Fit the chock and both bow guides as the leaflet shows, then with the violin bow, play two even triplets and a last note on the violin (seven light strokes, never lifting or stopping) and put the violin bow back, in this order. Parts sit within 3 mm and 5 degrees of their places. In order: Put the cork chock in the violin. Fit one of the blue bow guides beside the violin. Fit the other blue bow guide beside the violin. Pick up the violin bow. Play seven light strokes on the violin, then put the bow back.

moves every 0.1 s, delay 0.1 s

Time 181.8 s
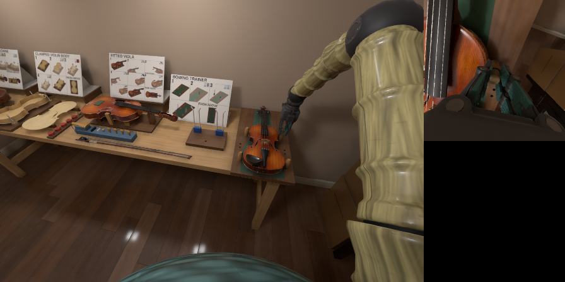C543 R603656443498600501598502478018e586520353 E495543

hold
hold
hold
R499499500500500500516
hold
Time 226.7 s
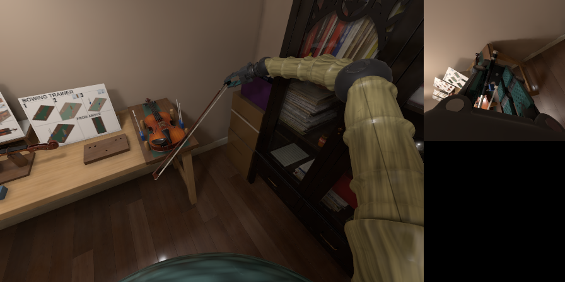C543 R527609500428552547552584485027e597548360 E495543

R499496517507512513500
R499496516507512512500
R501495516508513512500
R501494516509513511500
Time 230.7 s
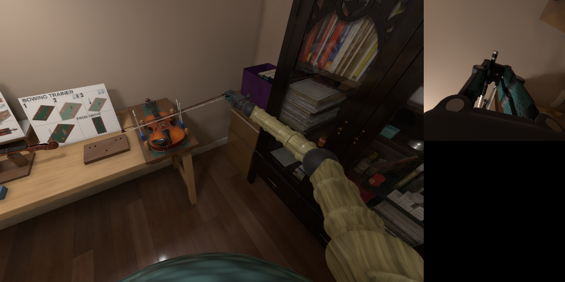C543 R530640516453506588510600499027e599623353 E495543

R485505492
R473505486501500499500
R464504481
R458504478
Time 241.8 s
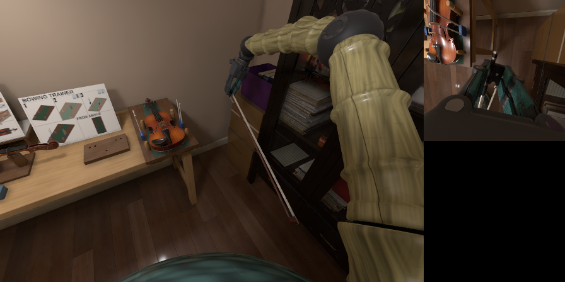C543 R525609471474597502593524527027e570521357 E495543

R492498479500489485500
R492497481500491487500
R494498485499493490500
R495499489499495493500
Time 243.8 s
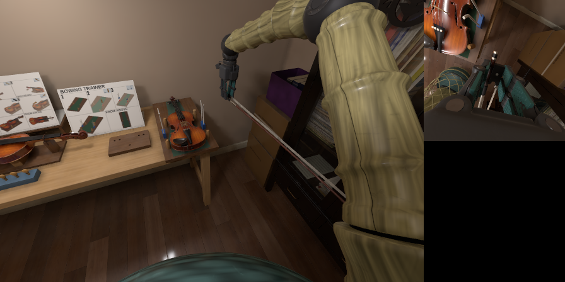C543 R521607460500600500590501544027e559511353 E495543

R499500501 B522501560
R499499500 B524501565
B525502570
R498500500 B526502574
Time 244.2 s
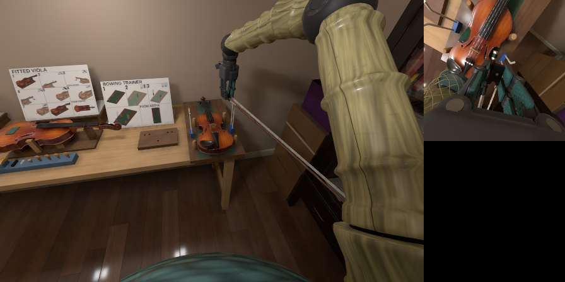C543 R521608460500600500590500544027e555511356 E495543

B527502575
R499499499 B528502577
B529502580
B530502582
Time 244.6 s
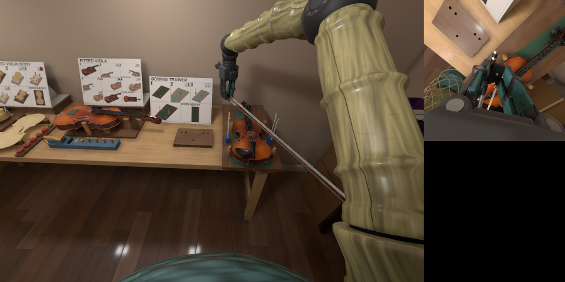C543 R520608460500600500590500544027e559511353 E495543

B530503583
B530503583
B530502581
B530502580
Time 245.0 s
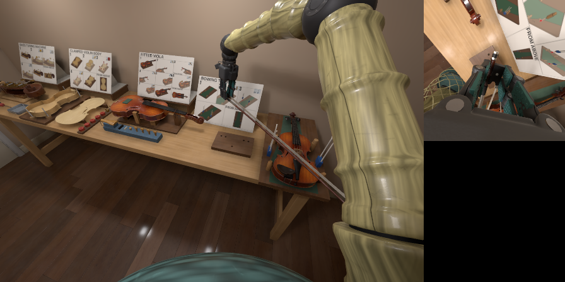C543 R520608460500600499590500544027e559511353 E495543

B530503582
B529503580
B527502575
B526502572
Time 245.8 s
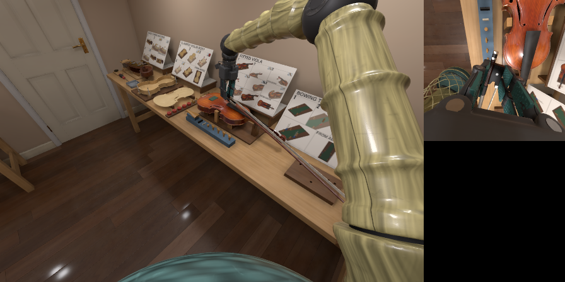C543 R520608460500600500590500544027e559511353 E495543

B518502551
B516501546
R501499499 B515501540
B513501535
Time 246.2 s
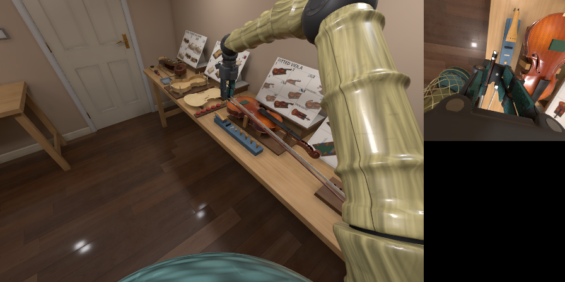C543 R520608460500600500590500544027e559511353 E495543

B510501529
R501498499 B507501523
B505501516
R502498498 B503501509
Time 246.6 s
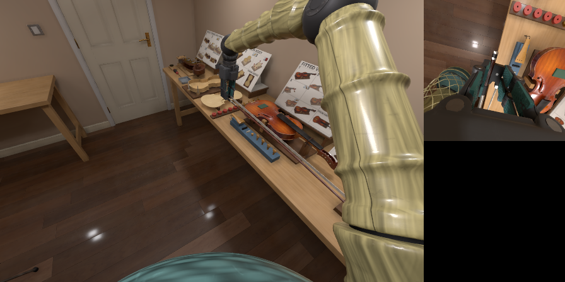C543 R521608460500600499590500544027e559511353 E495543

R502500499
hold
hold
hold
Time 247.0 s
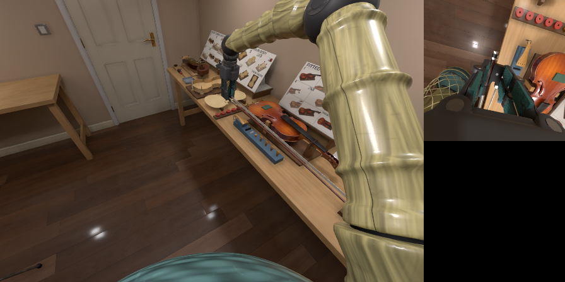C543 R521608460500600500590500544027e559511353 E495543

hold
hold
hold
R504508500 B500500500
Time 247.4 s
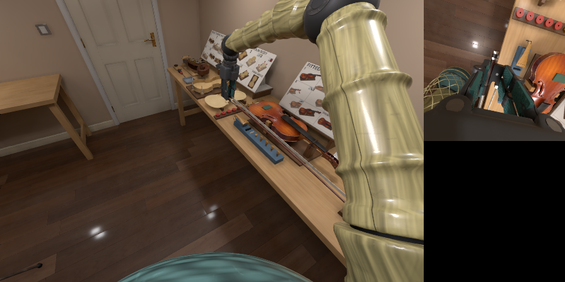C543 R521608460500600500590500544027e559511353 E495543

R508518501500499500500
R513528503
R517535503499499500500
R519541503499498500500
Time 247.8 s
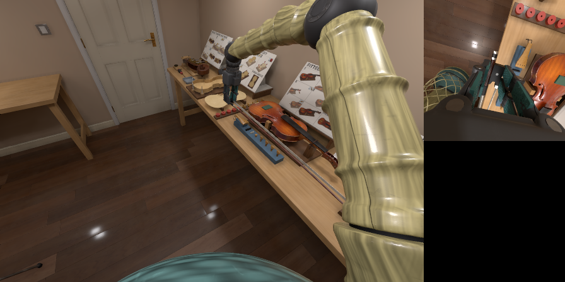C543 R527619461499600500589501545027e562516356 E495543

R519542503
R519544503500499499500
R517544503500498499500
R513545502e508527509
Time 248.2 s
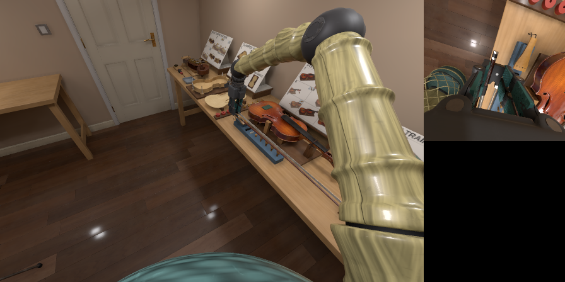C543 R534636463500600499588500548027e565524359 E495543

R511545501500499500500
R508546501
R506546501
R502542500
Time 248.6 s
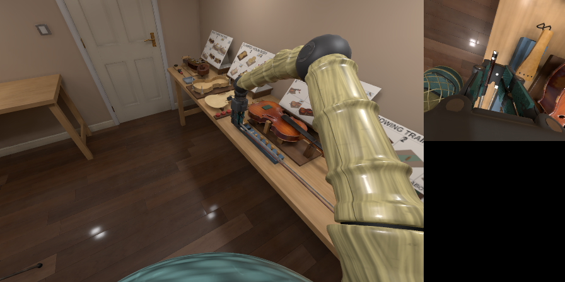C543 R539657463499600499587501549027e567536364 E495543

R500534499
R500525499
R500518499
R500513499
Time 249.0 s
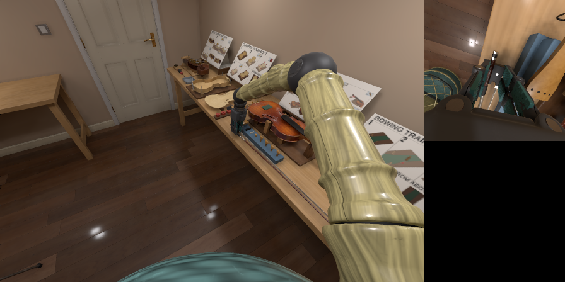C543 R539671463499600500587501549027e566546367 E495543

R500510499
R500507500
R500504500
hold
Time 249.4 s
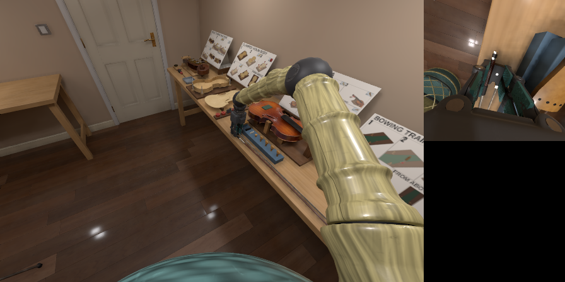C543 R539676463499600500587501549027e566550367 E495543

hold
hold
R500500500
R500500500500500500512
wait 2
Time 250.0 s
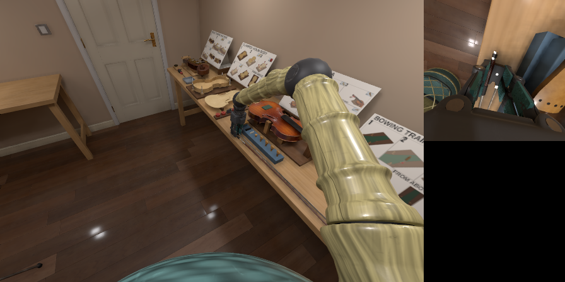C543 R539676463499600500587501549031e566550368 E495543

hold
R499495499
R499488499
R500477499
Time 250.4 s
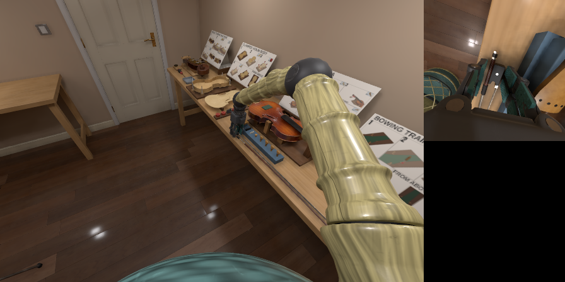C543 R539675463500600500587501549039e566550367 E495543

R500466498
R500459494e508469491
R501456488e511463488
R502458483e510461485
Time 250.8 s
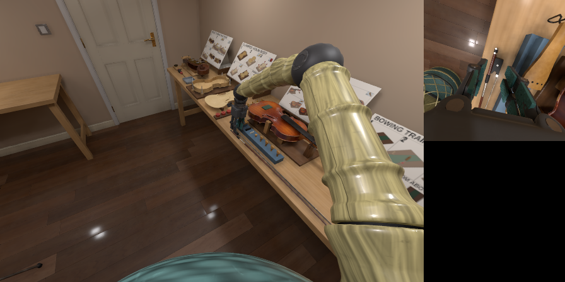C543 R539662462500600500587500549039e568539364 E495543

R501461480e509462484
R501468479e508467485
R501474482e507473487
R501484488e504484492
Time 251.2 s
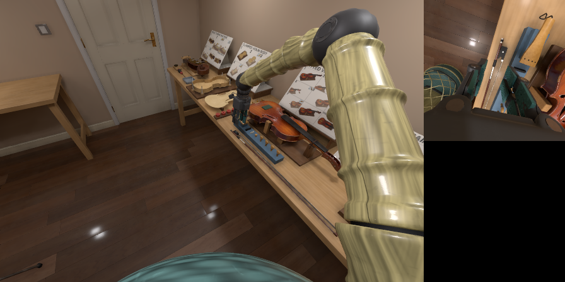C543 R540645454500600501587500549039e572522358 E495543

R500493496e501494497
R499500499e500501501
hold
hold
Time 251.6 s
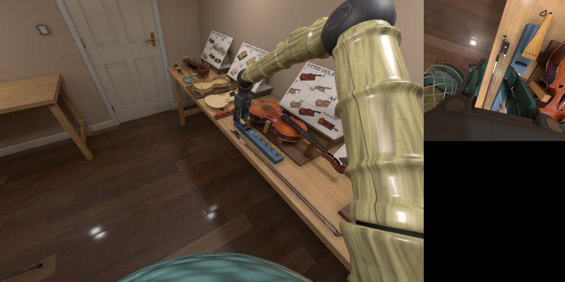C543 R540641451500600500587500549039e573518355 E495543

hold
hold
hold
hold
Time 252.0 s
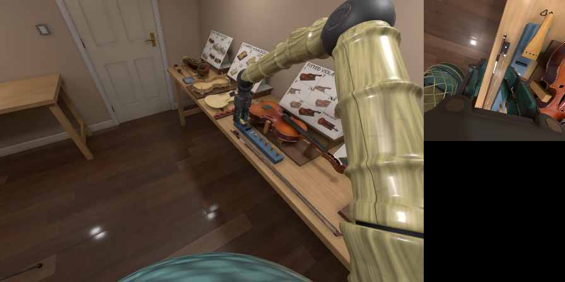C543 R540641451500600500587501549039e573518355 E495543

hold
hold
hold
hold
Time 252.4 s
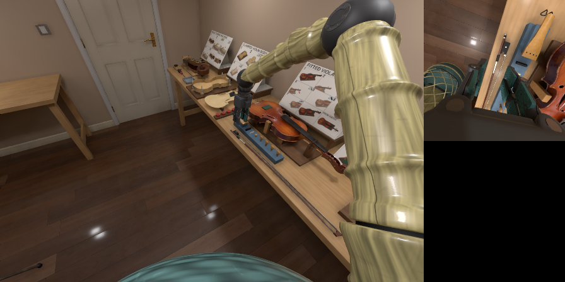C543 R540641451500600500587501549039e573518355 E495543

hold
hold
hold
hold
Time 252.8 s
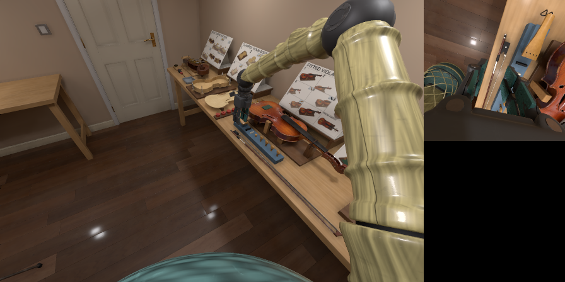C543 R540641451500600500587501549039e573518355 E495543

done
